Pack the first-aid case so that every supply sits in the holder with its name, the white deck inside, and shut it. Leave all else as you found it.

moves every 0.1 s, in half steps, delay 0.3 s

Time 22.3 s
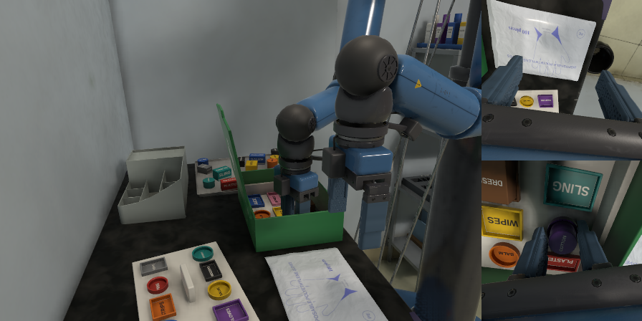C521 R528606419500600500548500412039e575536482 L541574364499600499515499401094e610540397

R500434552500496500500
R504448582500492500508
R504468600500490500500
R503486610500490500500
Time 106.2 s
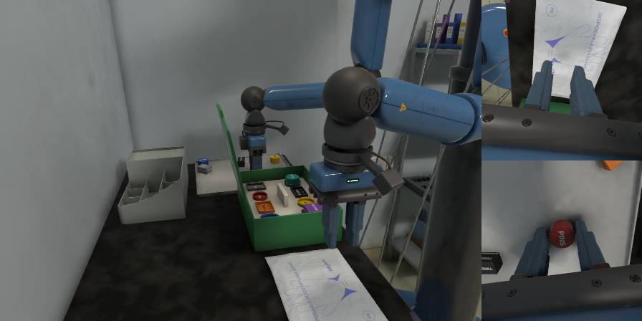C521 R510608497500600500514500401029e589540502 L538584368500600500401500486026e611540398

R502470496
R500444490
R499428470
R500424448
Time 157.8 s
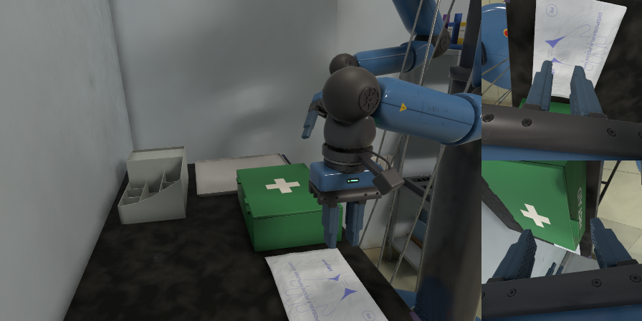C521 R550575465461576448585552512070e646518524 L538584368500600500401500486026e611540398

hold
hold
hold
hold
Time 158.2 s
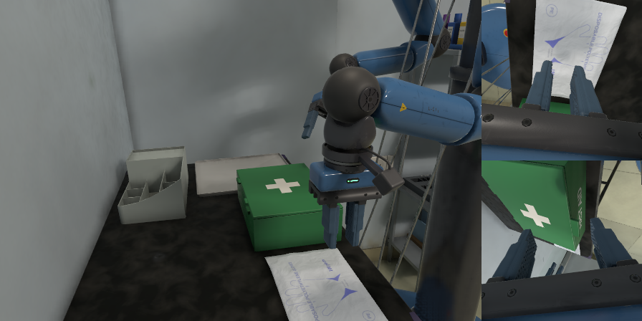C521 R550575465461576448585552512070e646518524 L538584368500600500401500486026e611540398

done
